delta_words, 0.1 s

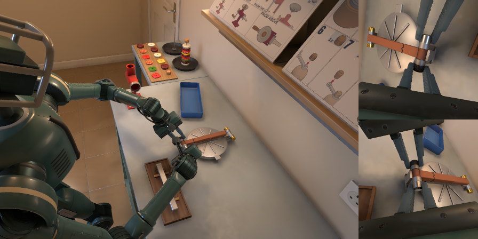R 71 788 695, 7 52 85, 74 -60 31, 19. L 42 785 762, 57 82 4, -77 55 -32, 22. Base. Camera 841, 3 66 75, 100 -5 0

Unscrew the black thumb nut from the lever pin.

R right 0 tipaway 0 close 18 L right 1 tipnear 3 tipleft 8 close 22 B500500500
